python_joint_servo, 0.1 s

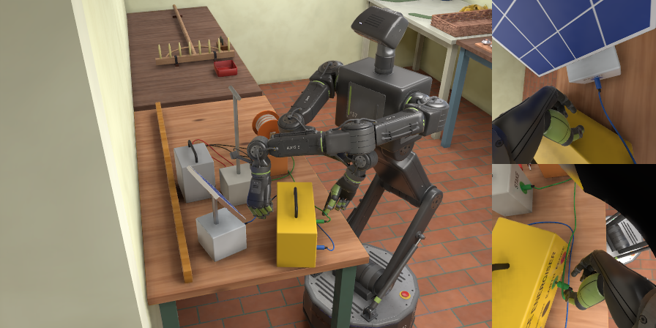R joints 74 -14 -95 89 59 -109 -110, 385 113 894, 75 11 -65, -47 -61 -64, 17, tips 15 24 124, 15 69 126, 6 44 74, -10 40 66, -21 39 59. L joints 94 -1 -107 48 91 -86 66, 569 23 935, -47 2 -88, -83 -36 44, 16, tips 15 -25 124, 15 -68 125, 6 -44 75, -10 -40 66, -21 -39 60. Torso joints 425. Base. Camera 1345 998 1891, -50 -69 -53, -80 60 -3
right.servo_j([1.290, -0.246, -1.666, 1.554, 1.038, -1.898, -1.926])
right.gripper.move(0.017)
right.move_thumb(0.015, 0.024, 0.124)
right.move_index(0.015, 0.069, 0.126)
right.move_middle(0.006, 0.044, 0.074)
right.move_ring(-0.010, 0.040, 0.066)
right.move_little(-0.021, 0.039, 0.059)
left.servo_j([1.649, -0.016, -1.871, 0.845, 1.583, -1.493, 1.159])
left.gripper.move(0.016)
left.move_thumb(0.015, -0.025, 0.124)
left.move_index(0.015, -0.068, 0.125)
left.move_middle(0.006, -0.044, 0.075)
left.move_ring(-0.010, -0.040, 0.066)
left.move_little(-0.021, -0.039, 0.060)
torso.move(0.425)
base.move(0.000, 0.000, 0.000)

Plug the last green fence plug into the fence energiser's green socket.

right.servo_j([1.276, -0.258, -1.659, 1.504, 1.039, -1.860, -1.957])
right.gripper.move(0.005)
right.move_thumb(0.016, 0.030, 0.123)
right.move_index(0.016, 0.063, 0.124)
left.move_thumb(0.015, -0.024, 0.124)
left.move_middle(0.006, -0.043, 0.074)
left.move_ring(-0.010, -0.040, 0.067)
left.move_little(-0.021, -0.039, 0.059)
